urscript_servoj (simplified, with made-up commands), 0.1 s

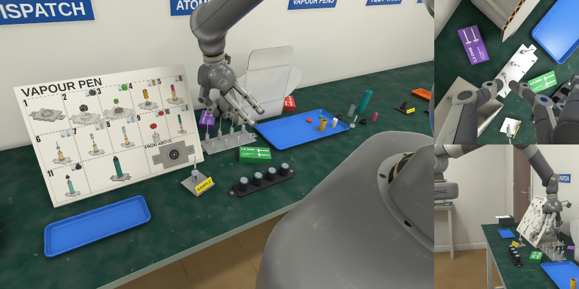R joints 48 64 41 88 131 -62 17, 621 -268 918, -3 -20 -98, -93 -35 10, 10, tips 0 -19 175, 30 124 157, 0 14 177, -30 121 161. Torso joints 907. Camera 111 259 1354, 55 -56 -61, -68 -73 6
servoj([0.8428, 1.1227, 0.7135, 1.5392, 2.2829, -1.0831, 0.3037])
rq_move(238)
set_thumb([0.000, -0.019, 0.175])
set_index([0.030, 0.124, 0.157])
set_middle([0.000, 0.014, 0.177])
set_ring([-0.030, 0.121, 0.161])
set_torso([0.907])

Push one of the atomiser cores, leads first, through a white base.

servoj([0.8262, 1.1637, 0.6881, 1.5216, 2.2462, -1.0502, 0.3123])
rq_move(244)
set_thumb([0.000, -0.018, 0.175])
set_index([0.030, 0.119, 0.161])
set_middle([0.000, 0.012, 0.177])
set_ring([-0.030, 0.120, 0.162])
